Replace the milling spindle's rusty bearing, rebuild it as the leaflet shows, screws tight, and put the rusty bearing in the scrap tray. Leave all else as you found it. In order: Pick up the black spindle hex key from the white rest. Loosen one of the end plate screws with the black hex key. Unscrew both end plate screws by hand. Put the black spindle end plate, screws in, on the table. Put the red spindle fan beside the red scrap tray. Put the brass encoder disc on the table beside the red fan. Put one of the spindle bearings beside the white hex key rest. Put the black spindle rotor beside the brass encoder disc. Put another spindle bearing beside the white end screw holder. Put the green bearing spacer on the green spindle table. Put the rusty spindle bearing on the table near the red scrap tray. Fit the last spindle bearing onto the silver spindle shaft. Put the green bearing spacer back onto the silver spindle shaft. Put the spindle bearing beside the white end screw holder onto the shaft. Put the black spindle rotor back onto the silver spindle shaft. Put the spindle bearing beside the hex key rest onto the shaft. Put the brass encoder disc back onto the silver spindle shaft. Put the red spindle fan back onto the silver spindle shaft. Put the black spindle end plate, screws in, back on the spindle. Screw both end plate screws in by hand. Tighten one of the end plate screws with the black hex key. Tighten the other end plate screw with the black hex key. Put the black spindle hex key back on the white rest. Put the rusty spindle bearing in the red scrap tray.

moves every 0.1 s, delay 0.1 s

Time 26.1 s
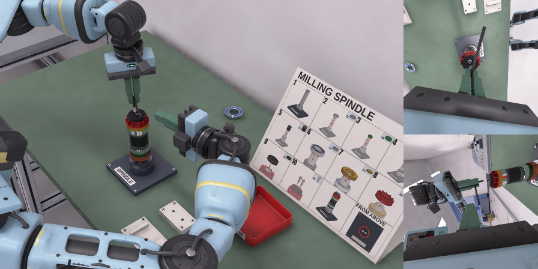C540 R476685490424500565500600500000e494682380 L458694515500600500401500483004e387648542

L500500500500553500500
L500500500500553500500
L501501499500550500500e502504499
L505499493500537499500
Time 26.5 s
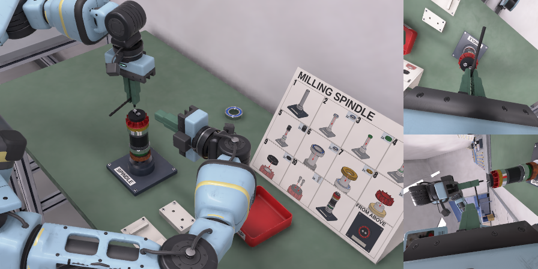C540 R476685490424500565500600500000e494682380 L458694515500600500420500560004e388650542

L508499488501522499500
L506500491501509500500
hold
L500500500
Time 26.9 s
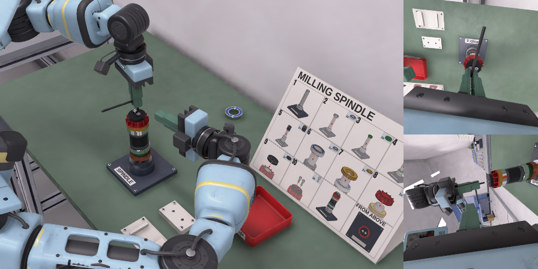C540 R476685490424500565500600500000e494682380 L461694511500600501448500585004e390650540

L500500500
hold
hold
hold
hold
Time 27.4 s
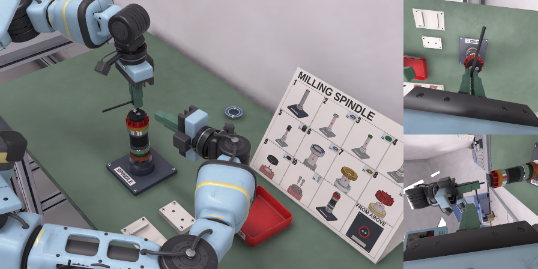C540 R476685490424500565500600500000e494682380 L461694511500600500447500585004e390650540

hold
L500504500
L499508500
L499508500
L500505501
L500504501
